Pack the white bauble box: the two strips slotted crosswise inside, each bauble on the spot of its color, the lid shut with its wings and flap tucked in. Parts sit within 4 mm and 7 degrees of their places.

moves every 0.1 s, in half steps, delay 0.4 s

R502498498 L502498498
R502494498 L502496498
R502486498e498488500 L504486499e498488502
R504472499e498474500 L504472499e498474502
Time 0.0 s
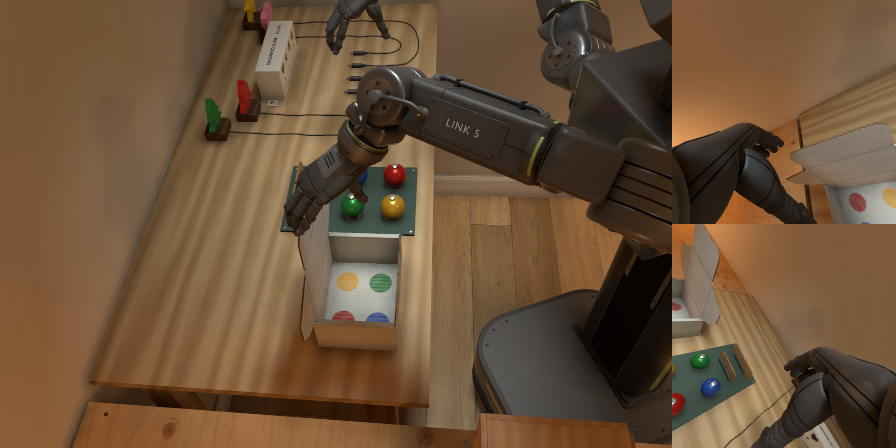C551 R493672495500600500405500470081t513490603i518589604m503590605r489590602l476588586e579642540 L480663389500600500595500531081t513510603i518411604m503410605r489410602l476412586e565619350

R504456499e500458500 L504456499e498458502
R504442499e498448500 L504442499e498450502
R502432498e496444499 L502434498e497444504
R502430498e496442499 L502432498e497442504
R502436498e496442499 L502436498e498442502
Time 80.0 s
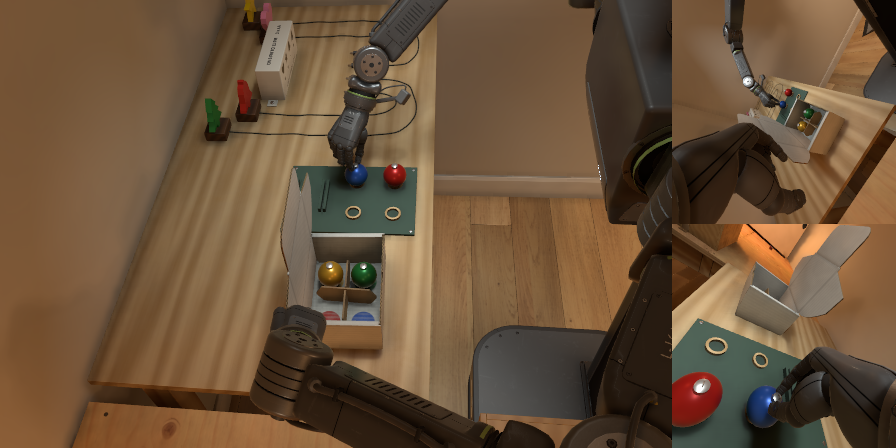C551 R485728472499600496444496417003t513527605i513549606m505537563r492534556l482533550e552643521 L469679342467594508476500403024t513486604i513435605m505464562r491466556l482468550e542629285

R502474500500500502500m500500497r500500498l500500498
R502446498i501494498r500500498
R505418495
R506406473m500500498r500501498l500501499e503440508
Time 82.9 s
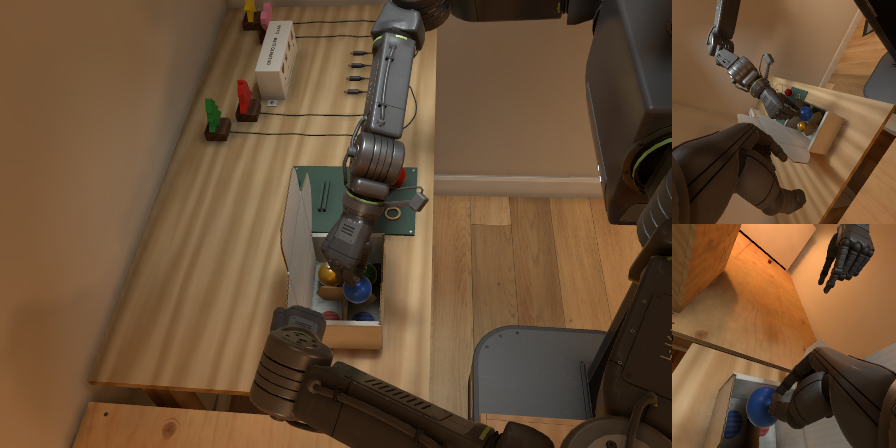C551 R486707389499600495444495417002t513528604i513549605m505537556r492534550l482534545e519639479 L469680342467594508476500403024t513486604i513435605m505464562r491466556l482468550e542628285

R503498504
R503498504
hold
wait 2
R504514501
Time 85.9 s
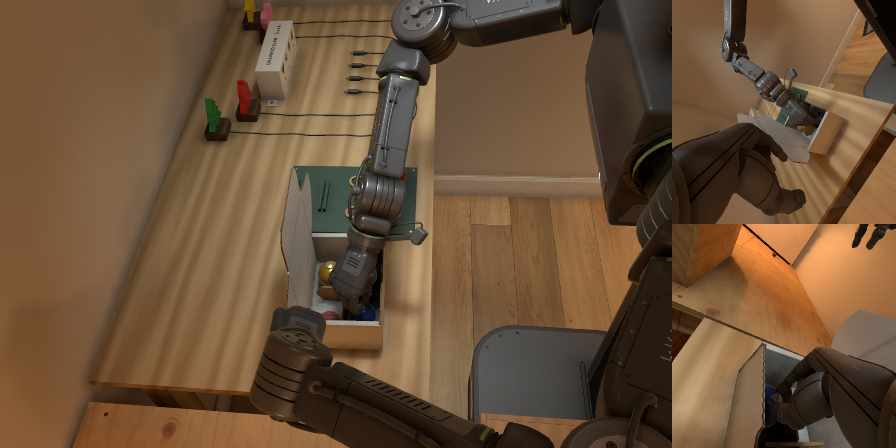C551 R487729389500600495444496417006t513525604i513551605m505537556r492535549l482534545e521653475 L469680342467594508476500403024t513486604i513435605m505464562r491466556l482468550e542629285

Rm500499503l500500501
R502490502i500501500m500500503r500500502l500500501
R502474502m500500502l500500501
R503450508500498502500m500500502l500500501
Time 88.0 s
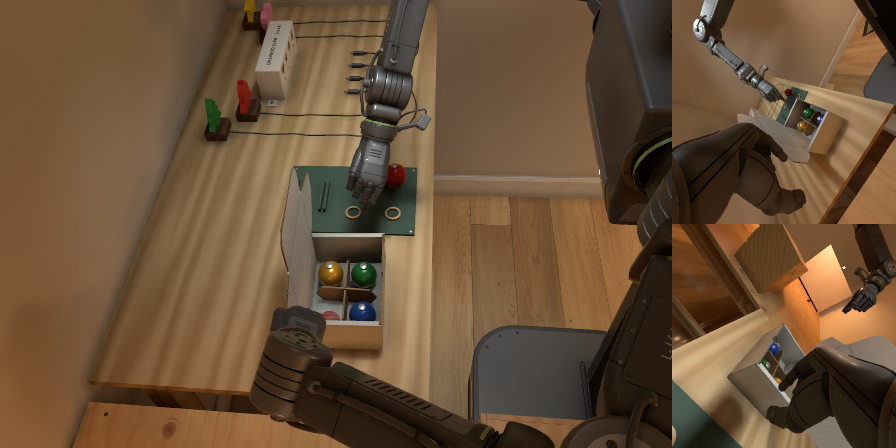C551 R493713437470595494493491401011t512522604i513556605m505537562r492534555l482533550e535618506 L469680342467594508476500403024t513486604i513435605m505464562r491466556l482468550e542629285

R552514626506470519500e612536582
R552520626506470519500e615548572
R539538598504476515500e586556550
R526558562e553566525 Le498504500
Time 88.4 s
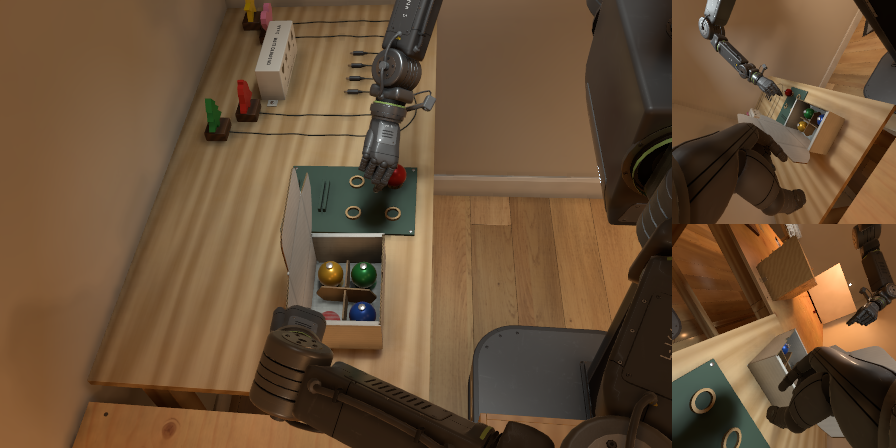C551 R498714450464593491505492400011t512522604i513556605m505537562r492534555l482533550e547622518 L469679342467594508476500403024t513486604i513435605m505464562r491466556l482468550e542629285

R512564530503492504500e517564506
R505558511e508554501
R502538502e500534498
hold
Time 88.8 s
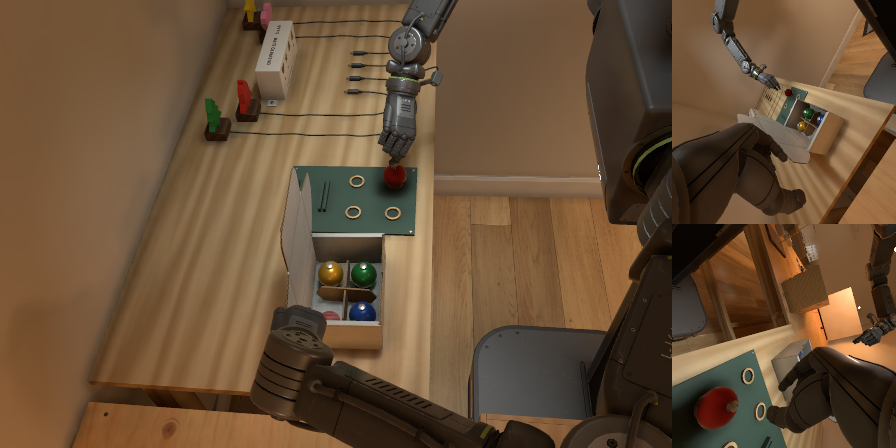C551 R505718468457589487520495402011t512522604i513556605m505537562r492534555l482533550e563630527 L469679343467594508476500403024t513486604i513435605m505464562r491466556l482468550e542629285

R504506501
hold
hold
hold
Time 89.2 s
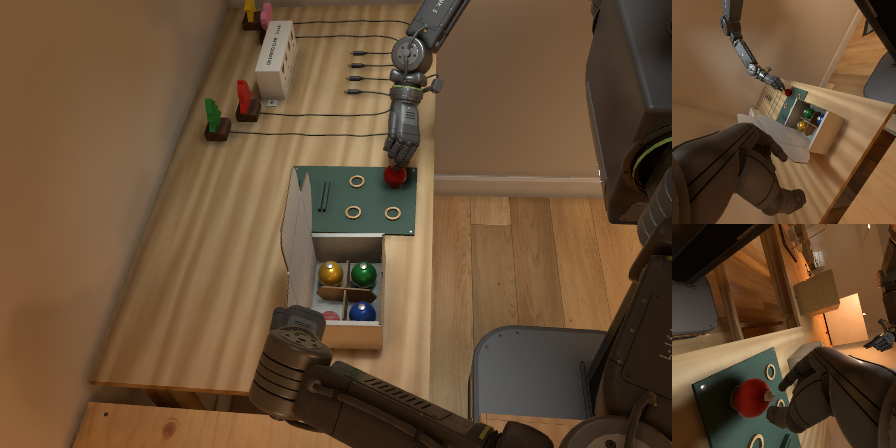C551 R506726471457589487522497403011t512522604i513556605m505537562r492534555l482533550e563637527 L469680342467594508476500403024t513486604i513435605m505464562r491466556l482468550e542629285

hold
hold
R500498498
hold
hold
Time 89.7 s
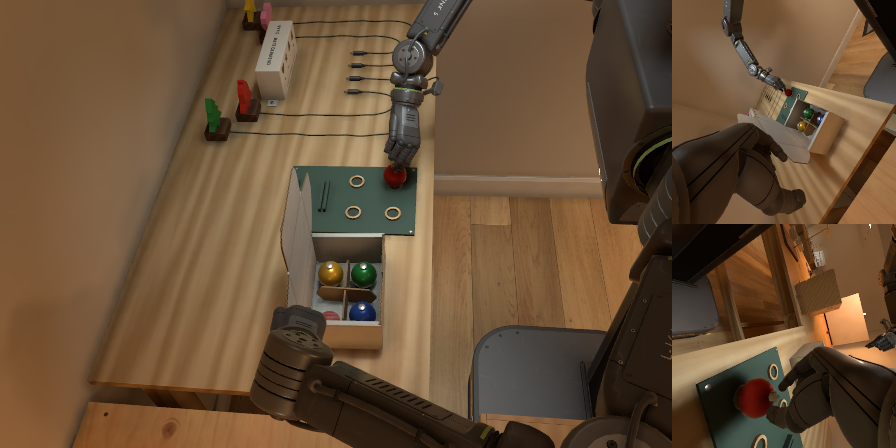C551 R506727471456589487522497403011t512522604i513556605m505537562r492534555l482533550e563637527 L469679342467594508476500403024t513486604i513435605m505464562r491466556l482468550e542629285

R502498498
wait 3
R502504500t500505500i500495500
R502510500498500500500
Rt500505500i500495500
Rt500504500i501494500
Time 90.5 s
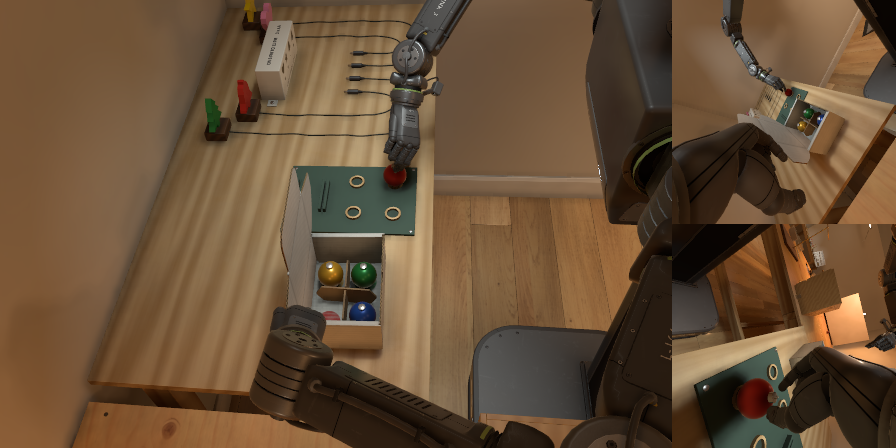C551 R506727470456589487522497403011t512522604i513556605m505537562r492534555l482533550e563637527 L469679342467594508476500403024t513486604i513435605m505464562r491466556l482468550e542629285

Rt500504500i501495500
R502500500t500503500i500497500
Rt501504498i501495498r500500499
Rt501506498i501493497m500500497r500500497l500500498
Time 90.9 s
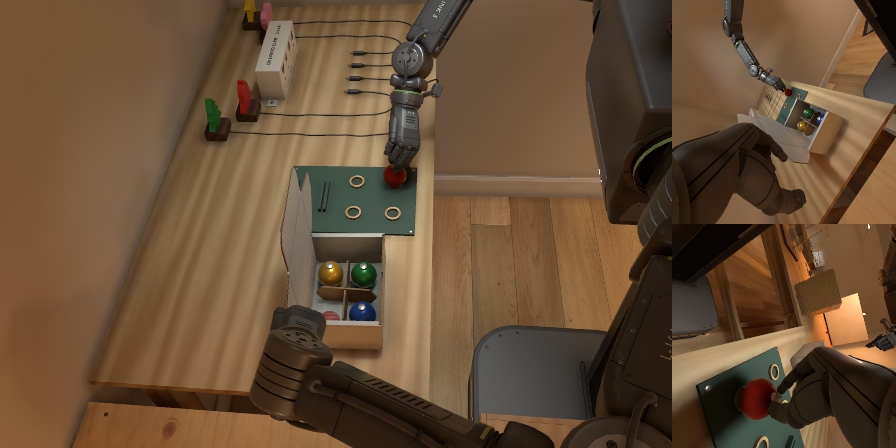C551 R506728470457589486522496403004t513527605i513551606m505537562r492534555l482533550e563638527 L469679342467594508476500403024t513486604i513435605m505464562r491466556l482468550e542629285

Rt501508498i501492498
Ri501492498l501500498
Rm500500497r500500498l501501498
R502498500t501507498r500500498
